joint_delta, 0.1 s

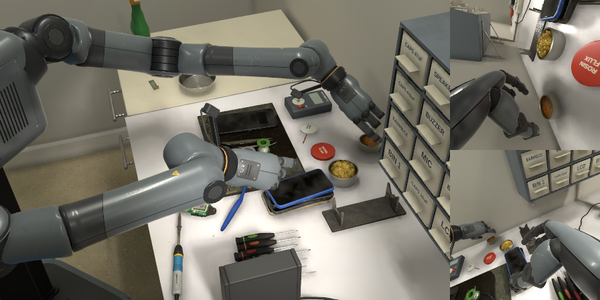R joints 83 22 -74 66 -96 31 -110, 605 255 172, -20 74 -64, 98 17 -11, 41, tips 17 7 123, 27 85 125, 6 44 75, -13 40 66. L joints 27 54 -4 66 68 -44 -71, 711 579 65, 49 43 -76, -72 69 -8, 42, tips 17 -6 124, 27 -85 125, 6 -43 70, -13 -41 62. Torso joints 552. Camera 997 -496 947, -41 63 -66, 86 50 -6

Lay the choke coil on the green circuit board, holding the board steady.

R500499500499500500500499t500500500i500500500m500500500r500500500 L502507503508499490509501t500500500i500499500m500500505r500501504
